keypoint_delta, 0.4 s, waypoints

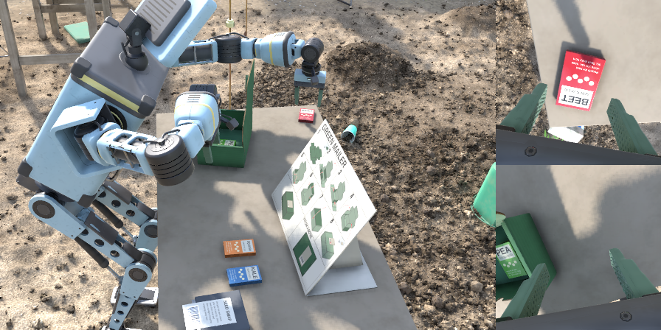R -93 1002 1487, 9 98 19, -23 21 -95, 72. L 237 1083 1932, 0 100 1, -99 -1 16, 72. Base. Camera 1948, 1 58 81, 100 -1 0

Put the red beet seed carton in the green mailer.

R500500500 L501553496502500499501499498 B500500500
